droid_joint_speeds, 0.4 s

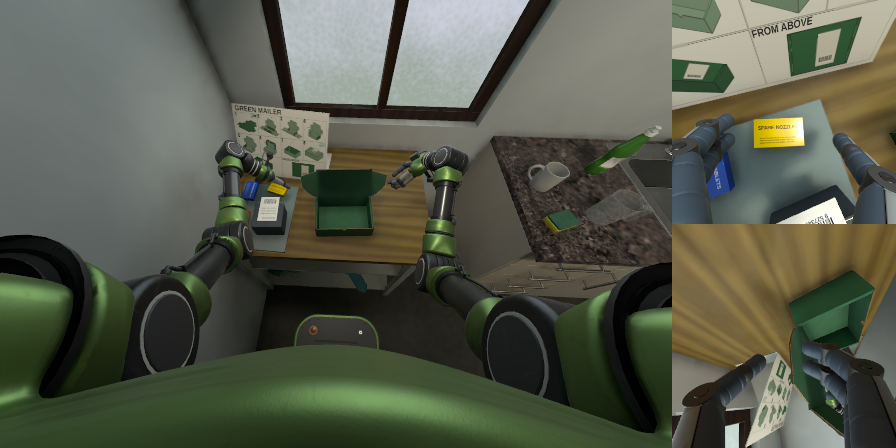R joints 11 23 85 25 -70 -157, 673 -199 171, 6 62 -78, -94 29 16, 39, tips 0 -28 146, 12 28 146, -12 28 146. L joints 16 34 59 43 -101 43, 702 292 95, 41 -13 -90, -42 -90 -6, 108, tips 0 63 146, 12 -62 147, -12 -62 147. Torso joints 677. Base. Camera 99 3 864, 47 2 -89, 4 -100 0

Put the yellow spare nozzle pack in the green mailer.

[0.00, 0.00, 0.01, 0.00, 0.00, 0.00, 0.69, 0.000, 0.000, 0.000, 0.000, 0.000, 0.000, 0.000, 0.000, 0.000, 0.00, 0.02, -0.05, 0.00, 0.02, 0.04, 0.14, 0.000, 0.000, 0.000, 0.000, 0.000, 0.000, 0.000, 0.000, 0.000, 0.000, 0.000, 0.000, 0.000]
